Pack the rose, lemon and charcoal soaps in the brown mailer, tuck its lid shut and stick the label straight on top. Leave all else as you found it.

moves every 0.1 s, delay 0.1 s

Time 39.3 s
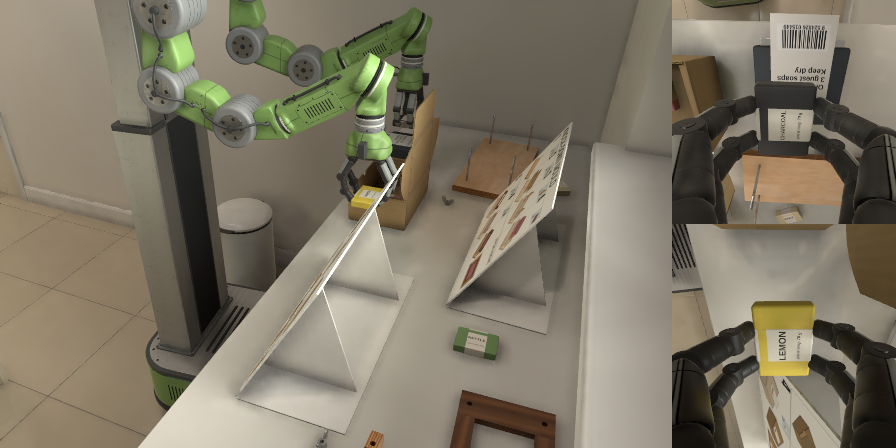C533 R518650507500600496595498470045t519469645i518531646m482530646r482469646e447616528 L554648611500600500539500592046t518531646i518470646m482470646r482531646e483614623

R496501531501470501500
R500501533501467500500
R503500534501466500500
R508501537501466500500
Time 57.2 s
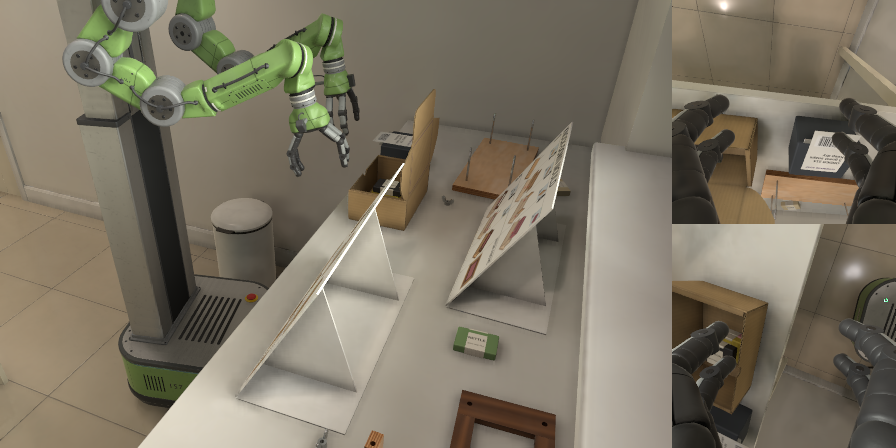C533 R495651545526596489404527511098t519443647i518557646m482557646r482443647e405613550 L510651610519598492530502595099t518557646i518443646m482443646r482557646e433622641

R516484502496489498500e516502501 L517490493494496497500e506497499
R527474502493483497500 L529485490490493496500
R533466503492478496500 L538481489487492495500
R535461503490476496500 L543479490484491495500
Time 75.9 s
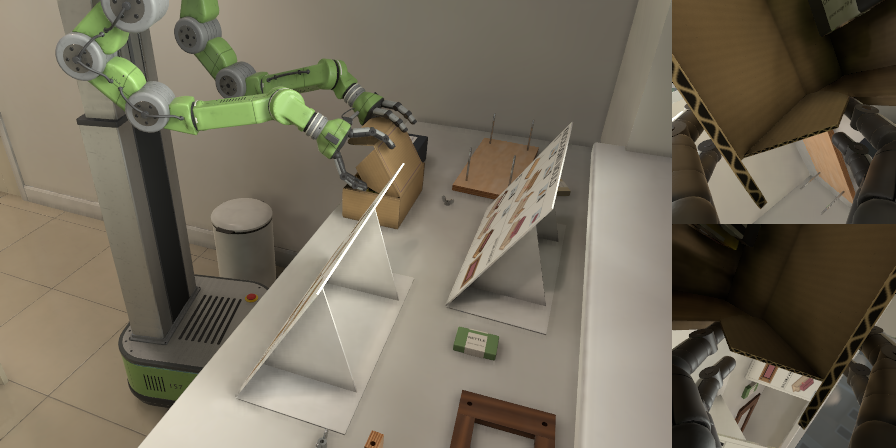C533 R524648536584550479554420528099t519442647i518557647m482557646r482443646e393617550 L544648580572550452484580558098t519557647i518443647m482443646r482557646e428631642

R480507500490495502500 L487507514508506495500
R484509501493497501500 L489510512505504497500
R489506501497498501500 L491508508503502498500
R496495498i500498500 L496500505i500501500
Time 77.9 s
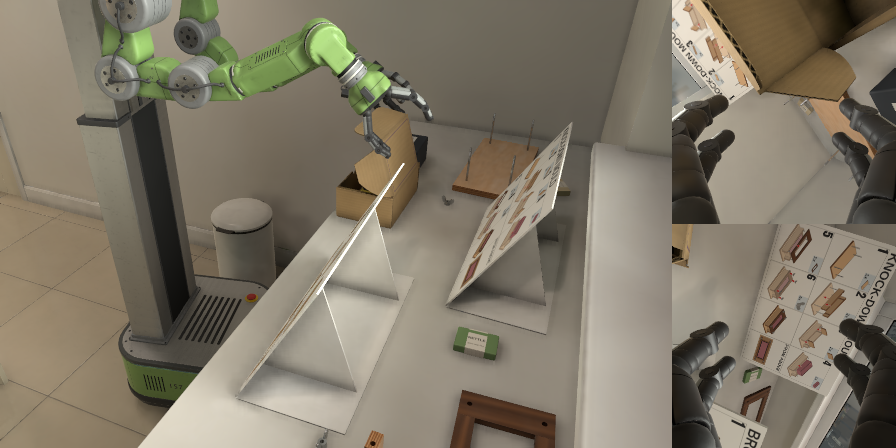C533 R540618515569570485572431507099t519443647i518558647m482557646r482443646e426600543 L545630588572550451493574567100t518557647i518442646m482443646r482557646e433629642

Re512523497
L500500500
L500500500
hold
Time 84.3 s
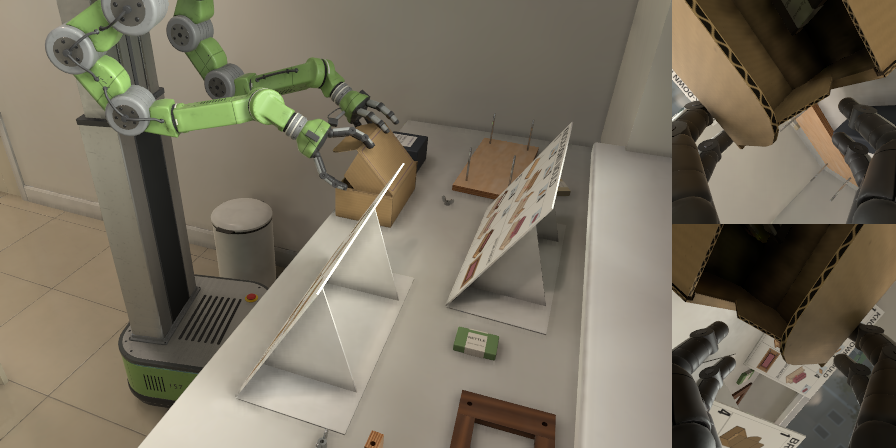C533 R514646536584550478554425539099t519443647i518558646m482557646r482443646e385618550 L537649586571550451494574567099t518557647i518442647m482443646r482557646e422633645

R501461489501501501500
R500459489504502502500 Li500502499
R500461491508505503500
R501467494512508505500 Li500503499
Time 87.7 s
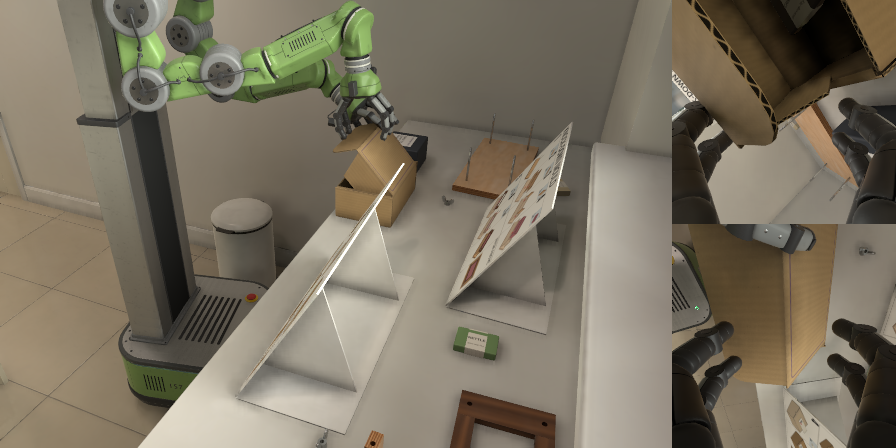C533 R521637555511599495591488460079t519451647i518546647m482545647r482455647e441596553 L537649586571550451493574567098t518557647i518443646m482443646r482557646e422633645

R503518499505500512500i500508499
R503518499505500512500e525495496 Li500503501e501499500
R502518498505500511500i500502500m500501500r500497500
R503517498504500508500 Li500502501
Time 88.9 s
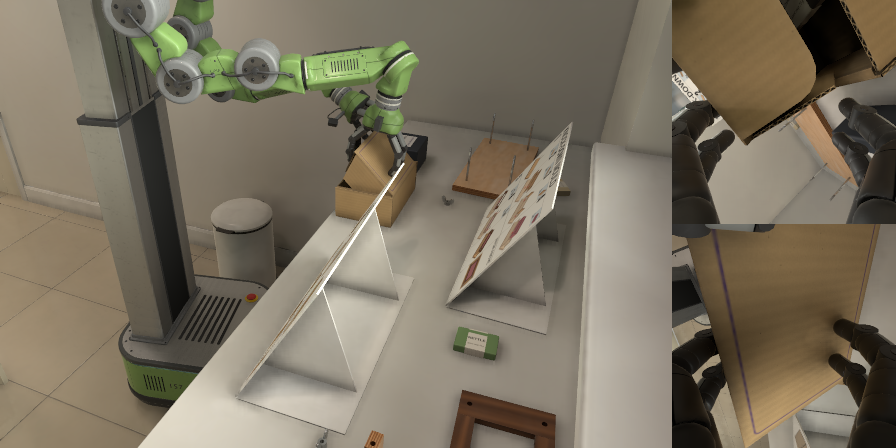C533 R527653553484598507590517461090t518447647i518552647m482552647r482446646e460592550 L537649586571550451494574567098t518557647i518443646m482443646r482557646e422633645

Ri500499500
R498503500t500503500r500503501 L499499501t500497499i500503500m500504500r500497500
R498505500499500497500 L501497506t500492499i500509500m500509500r500491500
R496508500497500493500t501503500 L502495512t500489499i500512500m500513500r500487500
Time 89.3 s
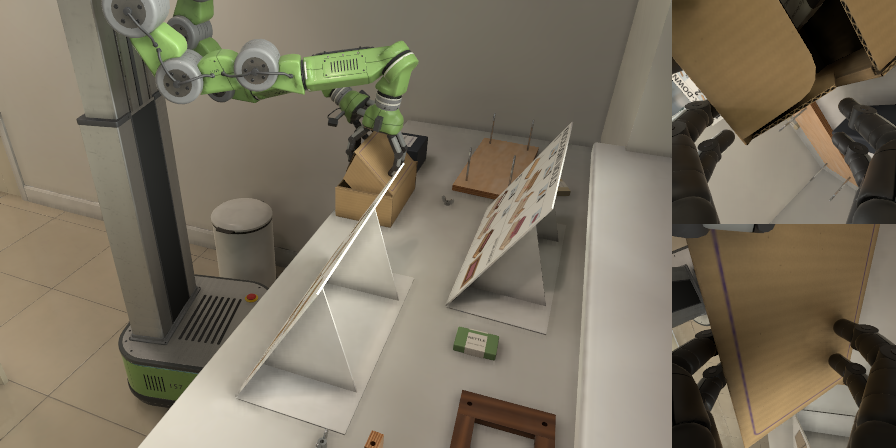C533 R527653553485599507591517461089t518448646i518552646m482552647r482447647e458593550 L537649586571550451494574567095t518555647i518444646m482445646r482556646e422633645

R494510501496500490500r500503500 L502492519499500500500t500491500i500512500m500513500r500487500
R491511501495500489500 L500492524497498501500t500494500i500512500m500513500r500487500
R489511503495500490500 L495495526494496503500t500496500i500512500m500512500r500488500
R487511504497500493500m500499500 L490499525491495505500t500495500i500512500m500512500r500488500
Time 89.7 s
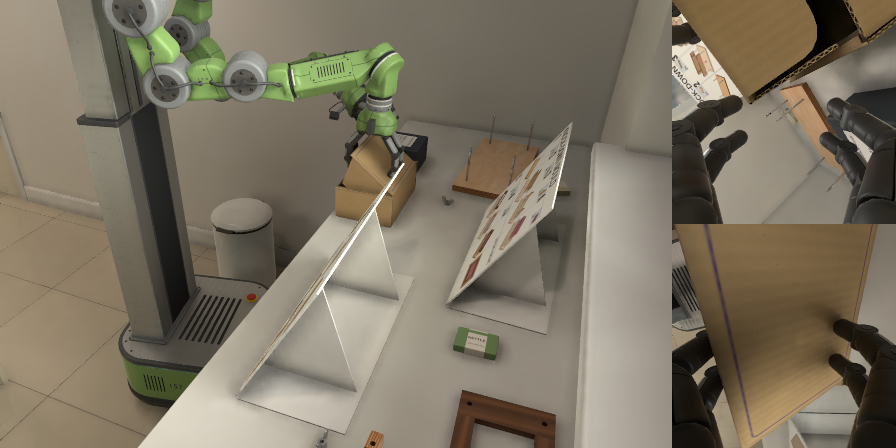C533 R525656553499600501592501461088t519449646i518553646m482553646r482449647e448603552 L537646595571549451492576564071t518545646i518458646m482460646r482541646e419632646

R488510503500500500500t500501500 L486504520490494506500t500494500i500510500m500505500r500495500
R489510503502500505500i500495501m500495500r500501500 L484507514489494506500t500490500i500505500m500505500r500495500
R493511502503500509500m500492501 L484511508489494506500t500499500i500501500m500502500r500498500
R495511501504500510500i500490502m500490501 L484514504489494506500t500491499i500513497m500515497r500485497
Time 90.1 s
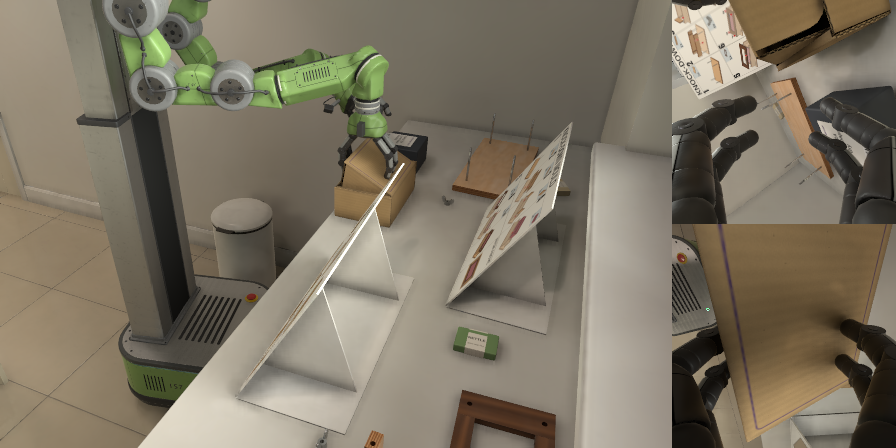C533 R522659555501600500592499460094t519449646i518559645m482559645r482449647e446604552 L532648603571548449480584551052t518536646i518468647m482468646r482532646e411632648

R497509500503500508500t500503500i500491502m500491502r500506500 L484514502490494505500t500498500i500502500m500502500r500498500
Rt500508500i500486502m500486502r500512500 L485514501490494505500t500495500
Rt500514500i500479502m500479502r500520499 L488512501492495505500t500497500i500502500m500501500r500499500
R496509500t500518499i500472501m500472501r500527498 L491508501494496503500t500497501i500497501m500497501r500503501
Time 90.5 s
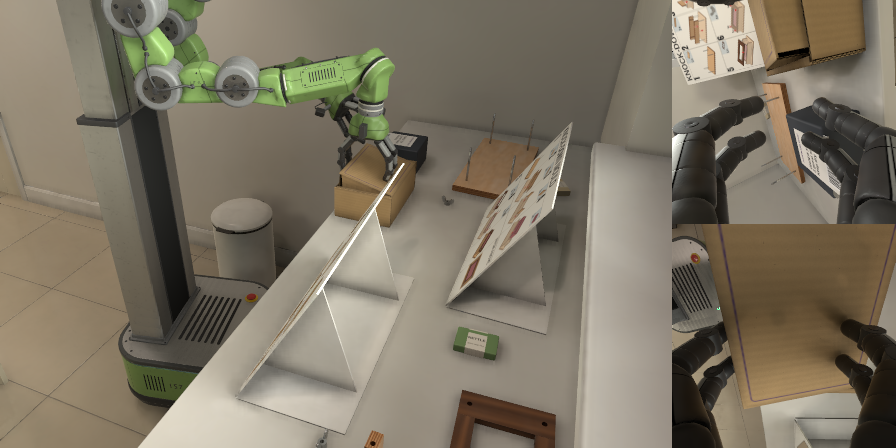C533 R522659555497600502592504460094t519448646i518559645m482559645r482448647e448603551 L525654604572546448470588536045t518532646i518472646m482472646r482528646e404632649

Ri500471500m500470500 L495504500
Rt500513500i500473501m500473501r500520499 L498502499499500501500
Rt500509500i500479501m500479501r500515499
Rt500504501i500486502m500486502r500509500 L501500500500500500500
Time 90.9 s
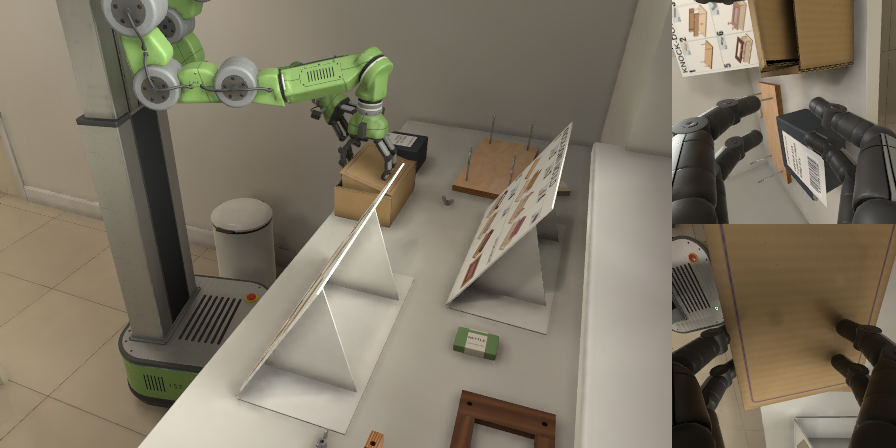C533 R522659555498600501592503460083t519454647i518554646m482554646r482455647e447603552 L523655604572546448467589532044t518530647i518470647m482471647r482529647e403632650

Rt500502500i500490501m500490501r500505500
Rt500501500i500493501m500493501r500503500
Rt499500500i500495501m500495501r500502500
Ri500497501m500497501r500502500
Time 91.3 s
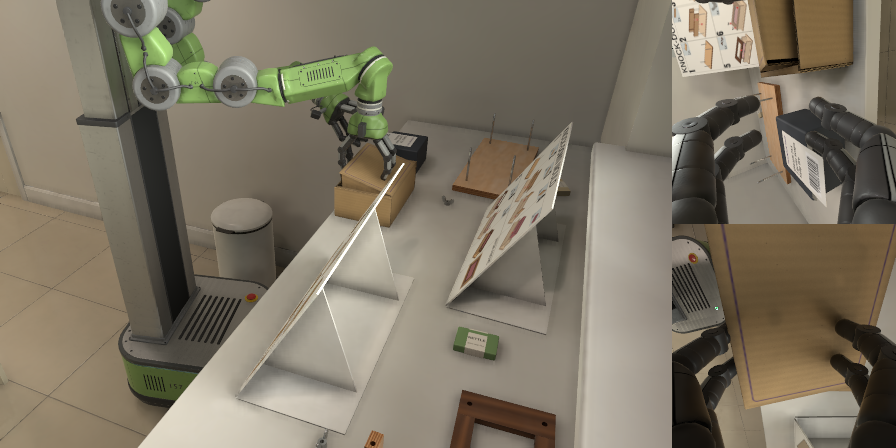C533 R522659555498600502592503460087t519451647i518554646m482554646r482451647e447603552 L523655604572546448467589532044t518530647i518470647m482471647r482530647e403632650

Rt499500500i500498501r500502500 L502501498
Ri500499501m500499501r500502500 L503501498
Rt500501500r500502500
Rt501501500i500500501m500499501
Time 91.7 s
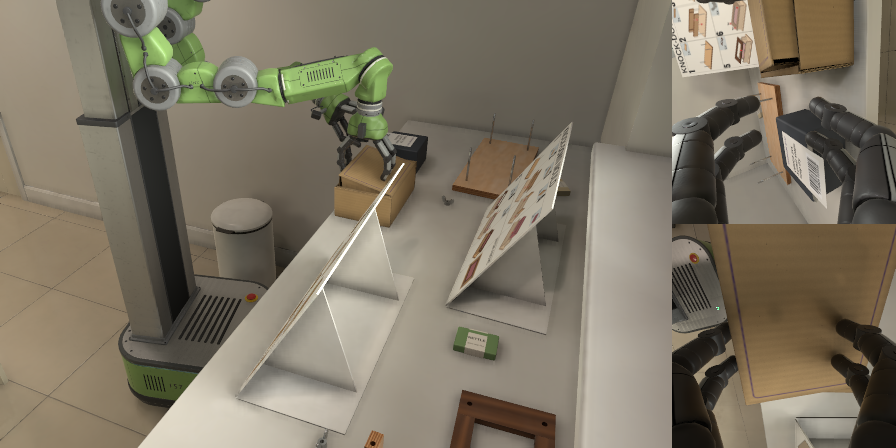C533 R522659555497600502592504460090t518448647i518554646m482554646r482449647e447603552 L524656604572546448467589532044t518530647i518470647m482471647r482530647e403632650

Rr500502500
Rt501502500i500498501m500498501r500504500 L500500499
Rt500499500i500497501m500497501r500498500
hold
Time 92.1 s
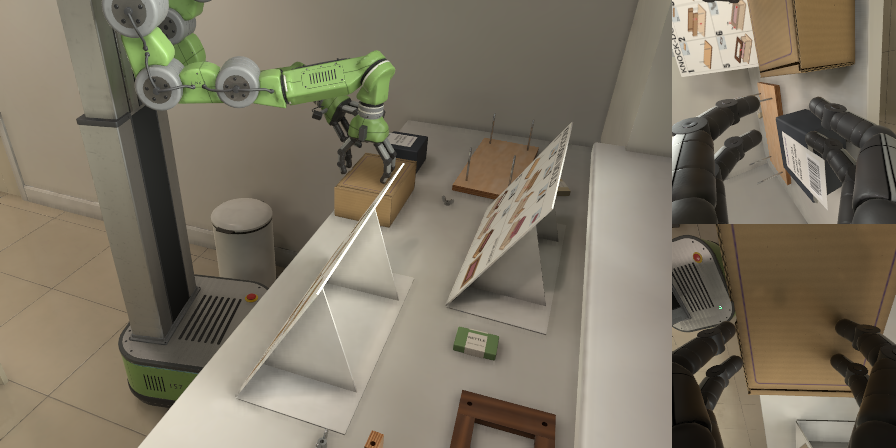C533 R522661555494600503592506461088t519449647i518553646m482554646r482451647e448603551 L524656604572546448467589532044t518530647i518470647m482471647r482530647e403632650

R497502500i500498500
R497499500500500500500m500497500
R497496500499500497500i500497500
R499490501498500495500i500499500
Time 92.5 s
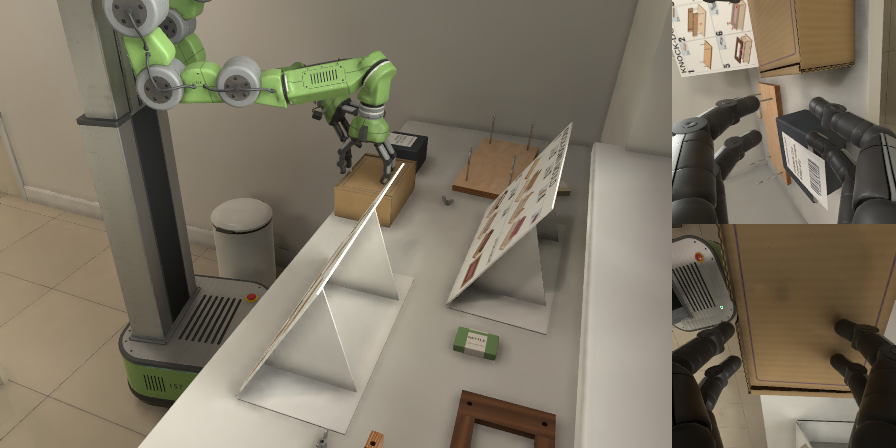C533 R521661555495600502592506461088t518448647i518552647m482552647r482448647e447603551 L524656604572546448467589532044t518530647i518470647m482471647r482530647e403632650

R499488501497501494500m500499500
R499489501498501495500i500501500m500501500
R498493501499500497500
R499496500
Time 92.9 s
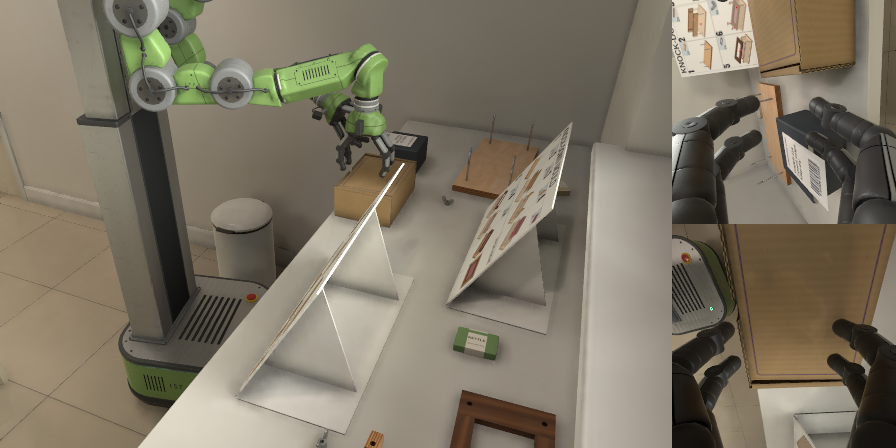C533 R522656555503600499592497460088t518448647i518552647m482551647r482448647e443604552 L524656604572546448467589532044t518530647i518470647m482471647r482530647e403632650

R500499500499500499500
hold
R499500500500500500500
R498496499t500495500i500505500m500505500r500495500 L498499500
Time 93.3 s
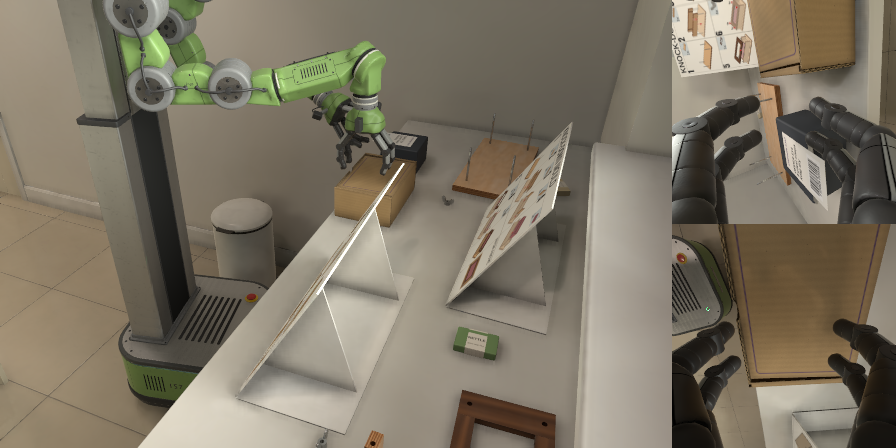C533 R522656555503600499592496460088t518448647i518552647m482552647r482448647e443604552 L524656603572546448467589532044t518530647i518470647m482471647r482530647e403632650

R498491499t500489500i500511500m500511500r500489500 L496499499499500500500
R497486495500497499500t500484500i500515500m500516500r500484500 L492499498499499501500
R495485487500492499500t500483500i500517500m500517500r500483500 L489499497498498501500
R493486479500488499500 L488498496498498501500
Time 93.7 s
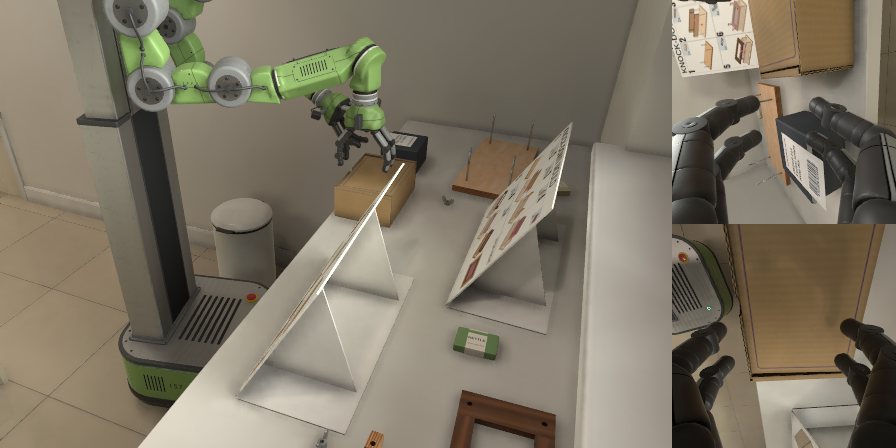C533 R521652554504600499593496463113t518435647i518564647m482564647r482436647e442602551 L522656603572546449466589531044t518530647i518470647m482471647r482530647e401632650

R491489473501485499500t500494500 L490499496
R490491470501483498500 L493499497
R489492468500483498500t500501500
R490494472500485498500t500501500
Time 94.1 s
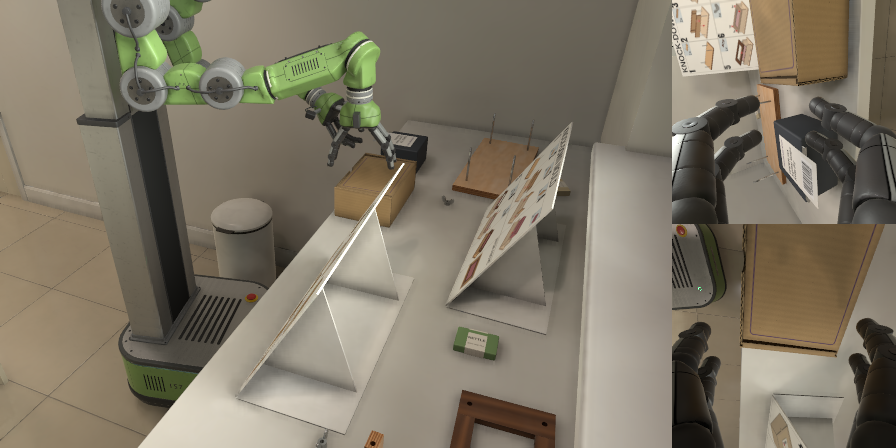C533 R518648543507600501599493484126t518426647i518573647m482573647r482427647e438603547 L519655602573546449464589529044t518530647i518470647m482471647r482530647e398631651

R492495478500488499500
R495497486500492500500
R497498493500496500500
hold
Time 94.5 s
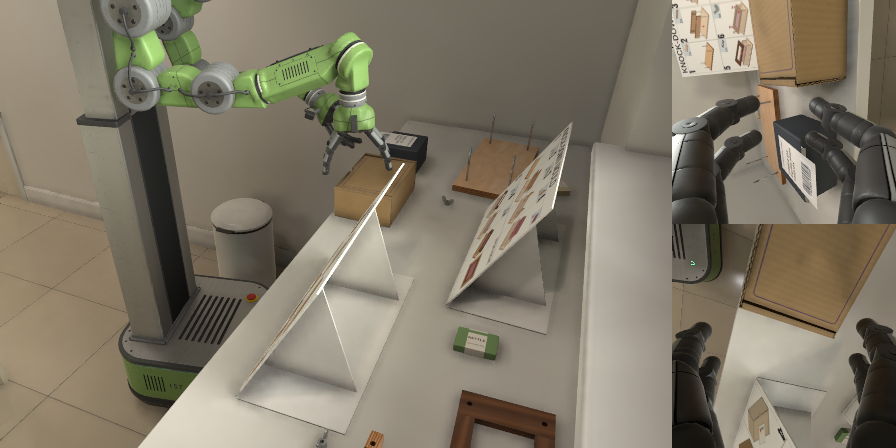C533 R515646534508600503600492500126t518427647i518573647m482573647r482427647e437604544 L519655602573546449465589529044t518530647i518470647m482471647r482530647e399631651

hold
R499499501
hold
hold
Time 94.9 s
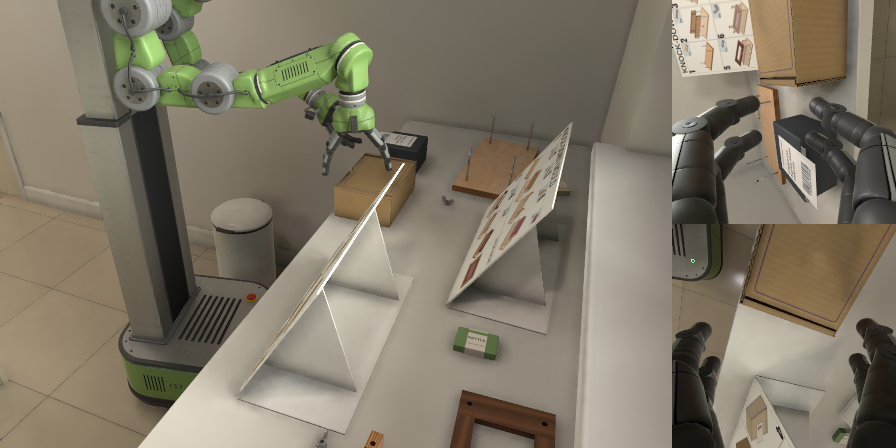C533 R515646534508600502600492500126t518427647i518573647m482573647r482427647e437604544 L519655602573546449465589529044t518530647i518470647m482471647r482530647e399631651

L498499501
R499499500 L497498501
hold
hold
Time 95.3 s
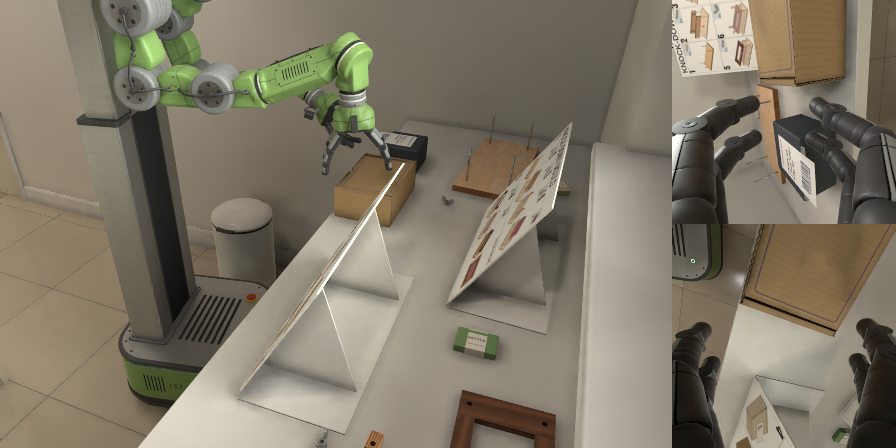C533 R515646534508600502600492500126t518427647i518573647m482573647r482427647e437604544 L519655602573546449464589529044t518530647i518470647m482471647r482530647e398631652

hold
B500500502
B500502514
R499499501 B500505532
L499500501499500500500 B500507548
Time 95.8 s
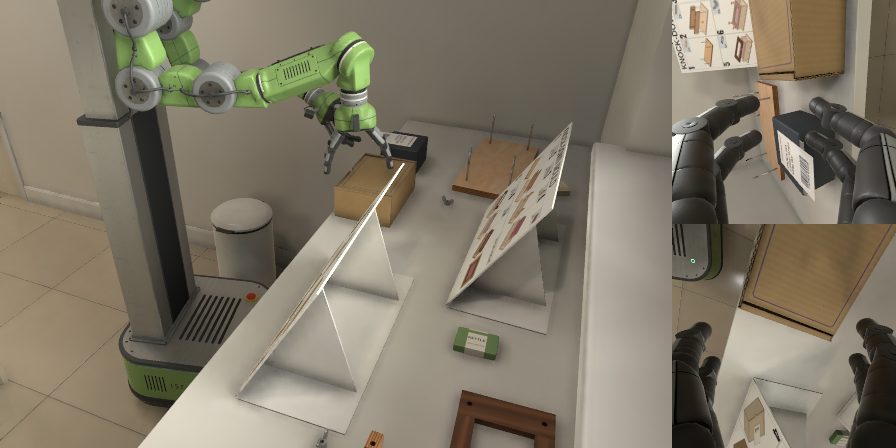C533 R518646540508600503600492504126t518427647i518573647m482573647r482427647e439604547 L519655608575546452463589528044t518530647i518470647m482471647r482530647e396631653

B500508556
B500508553
L499499501 B500507542
B500504523
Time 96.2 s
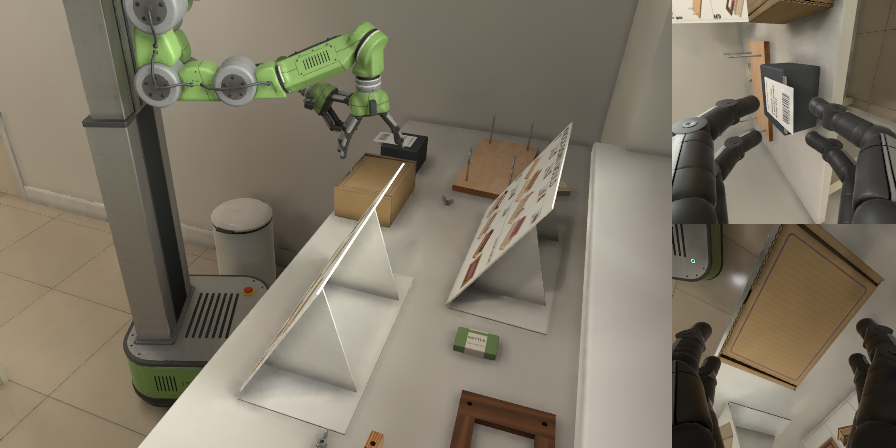C533 R527646566507600503598492519126t518427647i518573647m482573647r482427647e447604558 L517655632581545463460589521044t518530647i518470647m482471647r482530647e389631657

hold
hold
hold
hold
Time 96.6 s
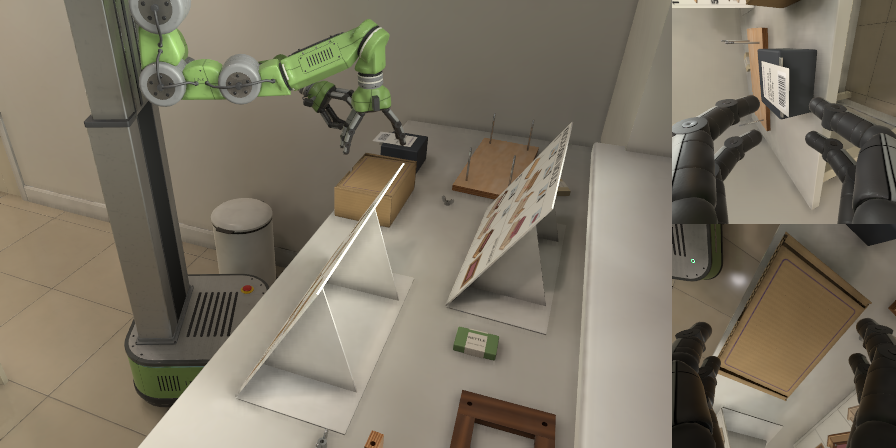C533 R527646565507600504598492519126t518427647i518573647m482573647r482427647e448604560 L517655632581546464459589521044t518530647i518470647m482471647r482530647e388631657

hold
hold
hold
hold
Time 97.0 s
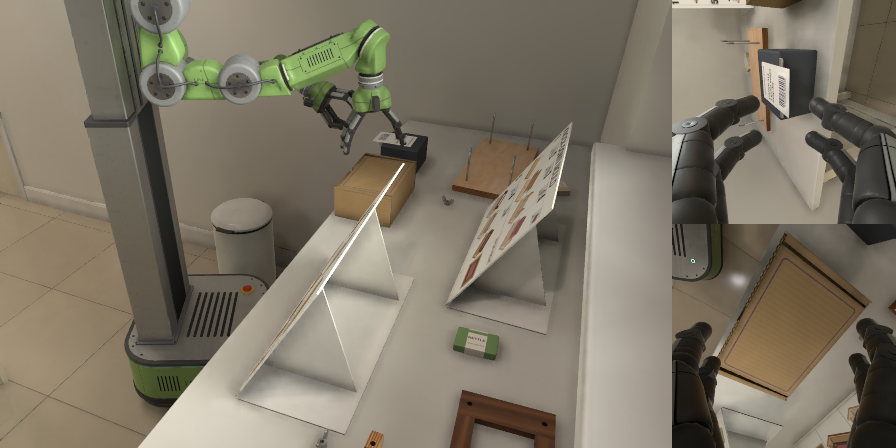C533 R527646566507600504598492519126t518427647i518573647m482573647r482427647e448604560 L517655632581546464459589521044t518530647i518470647m482471647r482530647e388631657

R499499492500494500500 L503502498t500498500i500502500m500501500r500498500
R498499483501488499500 L508506496t500494500i500507500m500505500r500493500
R498499473502481498500 L513511494499499500500i500511500r500489500
R497499467502476498500 L516514493t500494500i500506500m500505500r500495500
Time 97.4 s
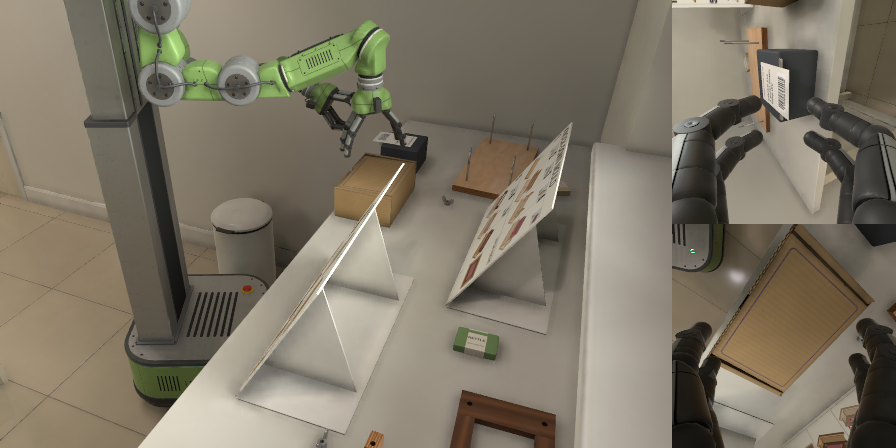C533 R526646560508599506593490534126t518427647i518573647m482573647r482427647e447605557 L520658631582545464459589520034t518525647i518475647m482474647r482525647e392632657

R497498463501473498500 L517515492499498500500t500494500i500506500m500505500r500494500
R497497463501473498500 L517515493m500505500
R497498463502474497500 L517513493499499501500t500497499i500505499m500504499r500495499
R497498464502474497500 L517510493t500492497i500512496m500511496r500488496
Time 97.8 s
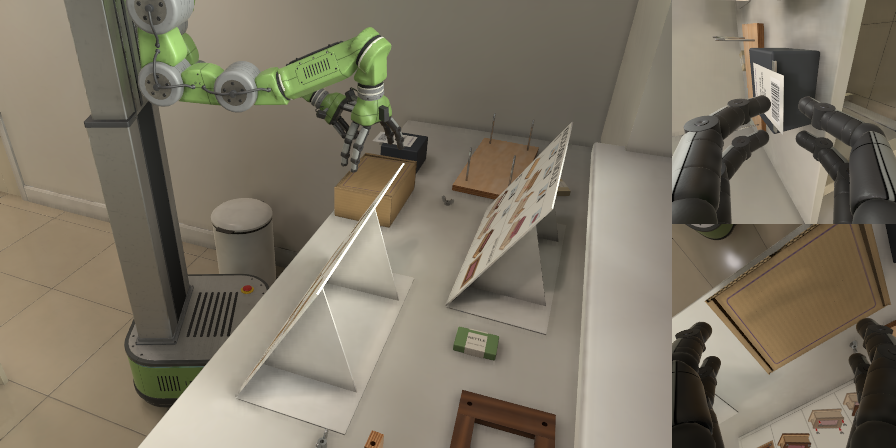C533 R525645544508599512573486567126t518427647i518573647m482573647r482427647e448606550 L528664628582545465459589518023t518520647i518481647m482479647r482519647e399634657

R497498465501474496500 L515506493500499500500t500499500i500500499m500502500r500500499
R498498466501475496500 L514504494i500497501r500503501
R498498472501480497500 L511501495t500504501i500494502r500506502
R498498480501486498500 L508500497
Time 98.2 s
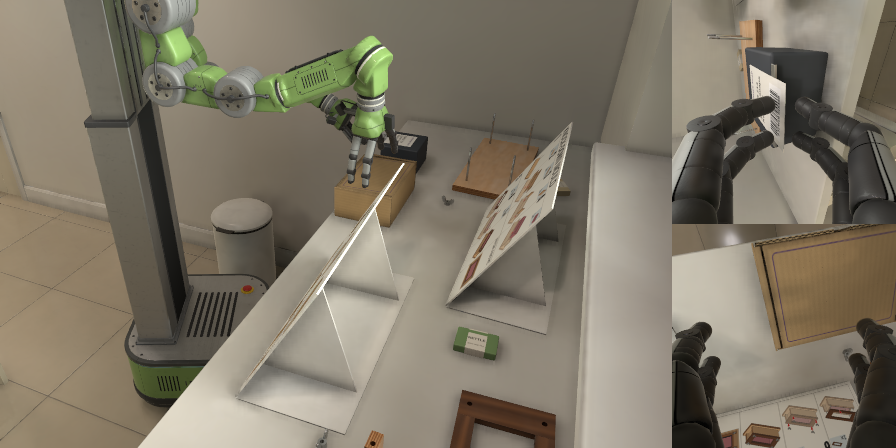C533 R525645531508598517546481587126t518427647i518573647m482573647r482427647e450606544 L534666625582545466458589518020t518518647i518482646m482482646r482518646e406635657

R498499490500492498500 L504500499t500501500
L500500500
hold
hold
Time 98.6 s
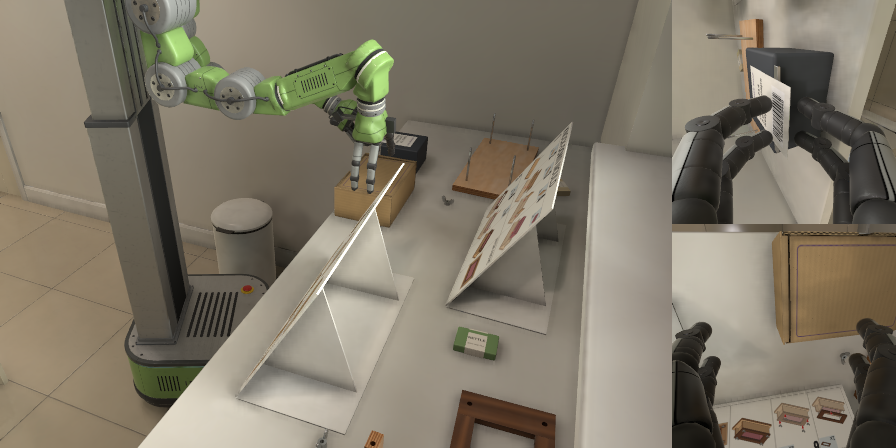C533 R524644528508598518539480590126t518427647i518573647m482573647r482427647e450606542 L535666625582545466458589518022t518519647i518481647m482481647r482519646e407635656

L501499500t500497500i500503500m500503500r500497500
L503500499t500495500i500505500m500505500r500495500
L503500498t500495500
L502500499t500495500i500505500m500505500r500495500
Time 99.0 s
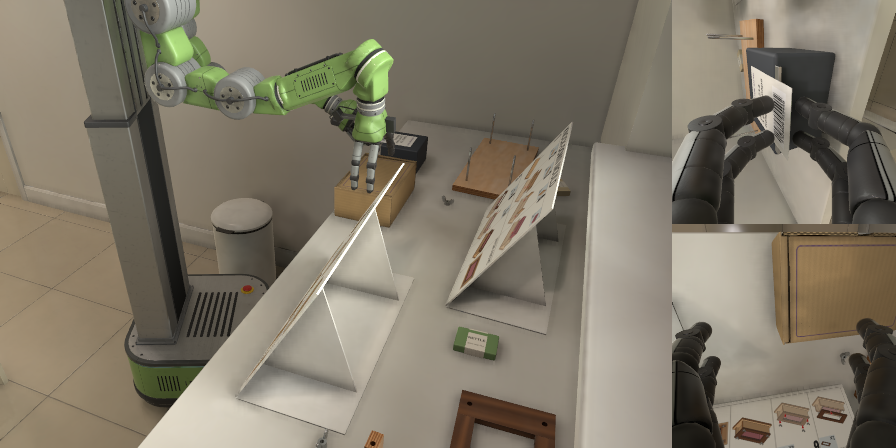C533 R525645528508598518539481590126t518427647i518573647m482573647r482427647e450606542 L536667624582545466458589518014t518515647i518485647m482485647r482515647e408635656

Lt500495500i500505500m500505500r500495500
Lt500495500i500505500m500505500r500495500
L499499500t500495500i500505500m500505500r500495500
Lt500495500i500505500m500505500r500495500
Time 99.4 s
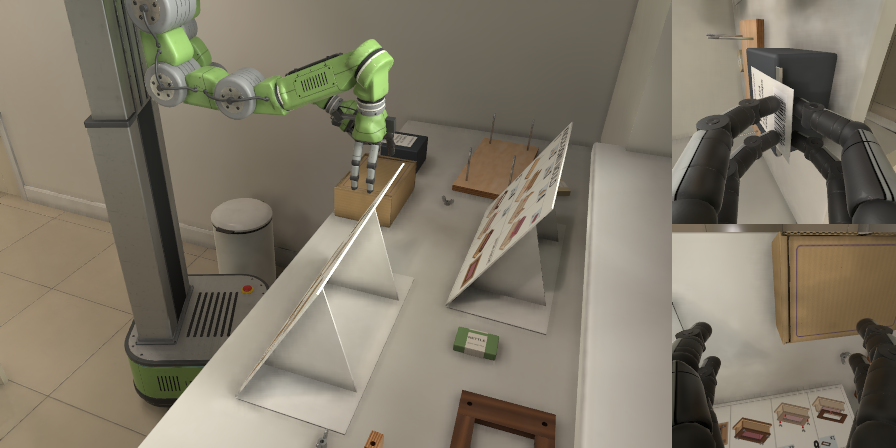C533 R524644528508598518539481590126t518427647i518573647m482573647r482427647e450606542 L537666624582545466458589518003t518509647i518490647m482490647r482510647e408635656

Lt500495500i500505500m500505500r500495500
Lt500495497i500509496m500508496r500492496
Lt500483490i500526485m500525485r500476486
Lt500473482i500539471m500539471r500462472
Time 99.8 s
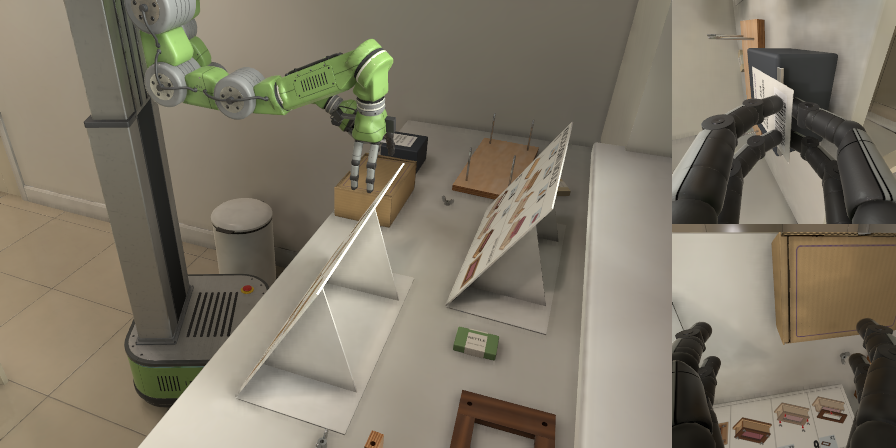C533 R524644528508598518539481590126t518427647i518573647m482573647r482427647e450606542 L537666624582545466459589518000t518506646i518492647m482492646r482506646e408635656

Lt500471480i500542466m500542467r500460468
L497497501i500541468m500541468r500461470
L496492502t500474482r500463471
L495483502m500540469
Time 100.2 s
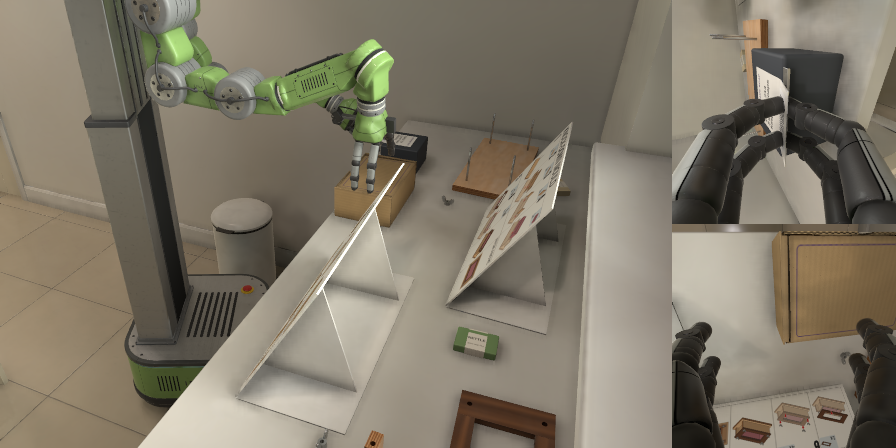C533 R525645528508598518539481590126t518427647i518573647m482573647r482427647e450606542 L537665624582545466458589518000t518504644i518494645m482494645r482504645e408635656

L494474502
L494468502
L494467501
L492469493
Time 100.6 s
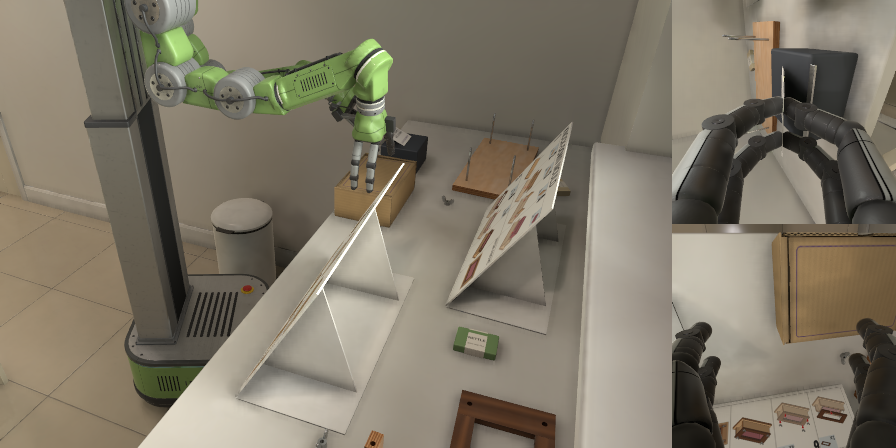C533 R524644528508598518539481590126t518427647i518573647m482573647r482427647e450606542 L534653625582545466458589518000t518503644i518494645m482494645r482504644e407633656

L490473482499500499500
L489480471499501498500
L488485463499501497500
L488490455498500497500
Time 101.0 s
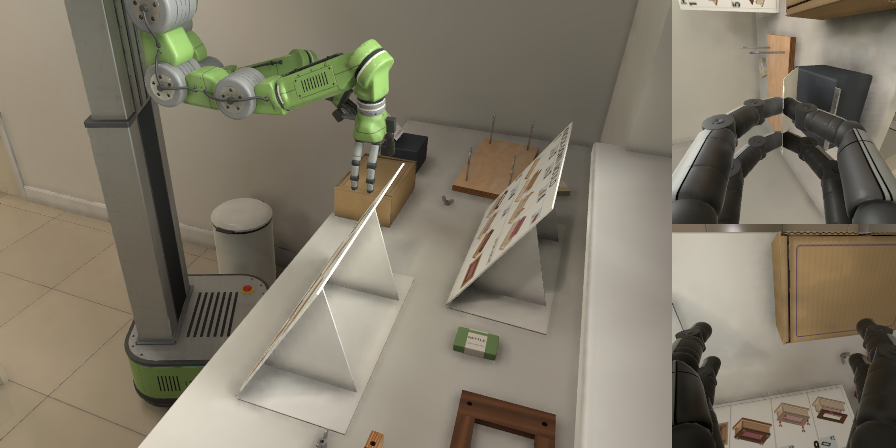C533 R524644528508598518539481590126t518427647i518573647m482573647r482427647e450606542 L530644614583543465460590517000t518503644i518494645m482494645r482504644e405631657

L489494450498500496500
L490497448498501496500
L491499447498501496500
L492501448498501496500
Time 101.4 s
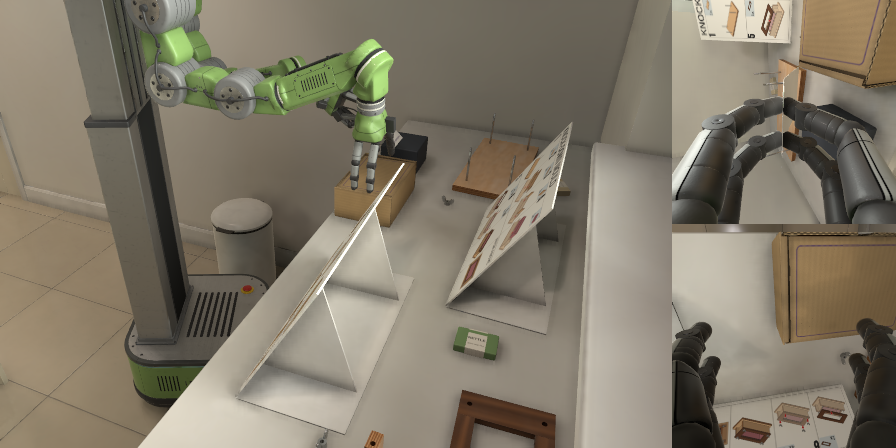C533 R525645528508598518539481590126t518427647i518573647m482573647r482427647e450606542 L526642589585537464466593515000t518503644i518494645m482494645r482504644e409632656

L493503448498501495500
L493504448498501495500
L493504449498501496500
L493503459498501497500
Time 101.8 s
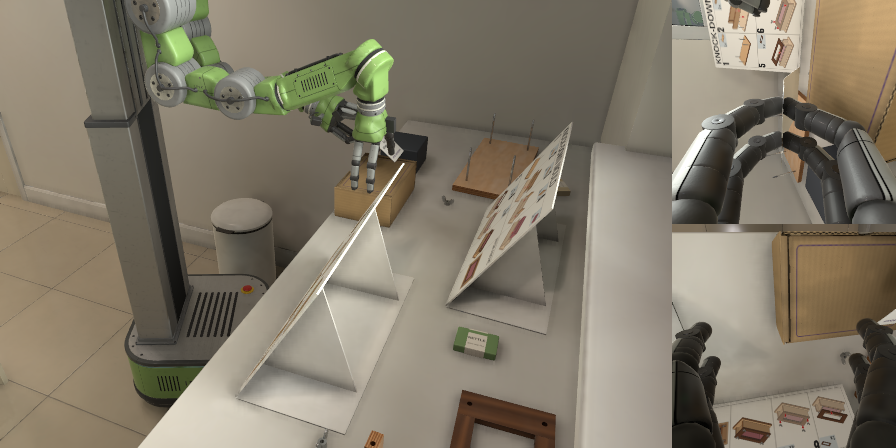C533 R525644528508598518539481590126t518427647i518573647m482573647r482427647e450606542 L524644570587531463471595513000t518503644i518494645m482494645r482504644e415633648

L494503471
L496502485499501499500
Lt500475483i500541467m500540468r500464472
hold
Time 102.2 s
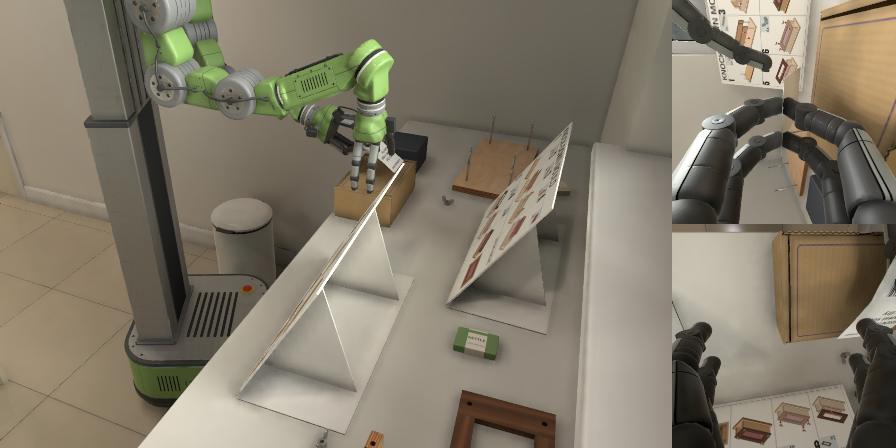C533 R525645528508598518539481590126t518427647i518573647m482573647r482427647e450606542 L523645562588529462473596512000t518503644i518494645m482494645r482504644e417634644

hold
L499499501
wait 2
L500499502
hold
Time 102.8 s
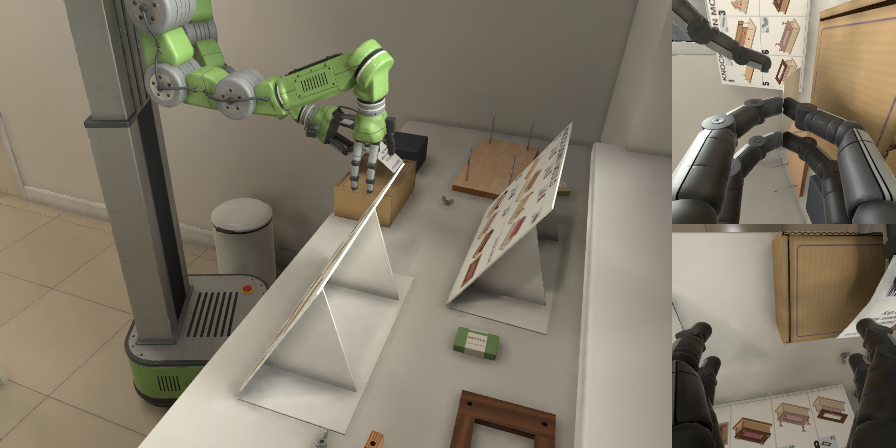C533 R525645528508598518539481590126t518427647i518573647m482573647r482427647e450606542 L523645562587529461473596512000t518503644i518494645m482494645r482504644e417634645

hold
hold
R500502503 L498503501501500501500
R501505506 L498507501501500503500
